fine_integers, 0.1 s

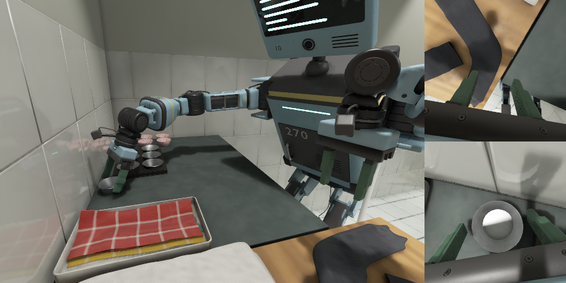R 753 -279 33, 43 5 -90, 12 -99 0, 99. L 421 237 163, 0 0 -100, -10 -100 0, 55. Base. Camera 836 367 357, -57 -77 -30, -81 59 3
75262,-27908,3311,-30383,-1820,-6836,9876,42080,23693,16254,-31350,1531,-70,5472,0,0,0

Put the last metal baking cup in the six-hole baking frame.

75257,-27909,3320,-30385,-1821,-6834,9476,42082,23692,16255,-31351,1531,-71,5472,-2,2,0
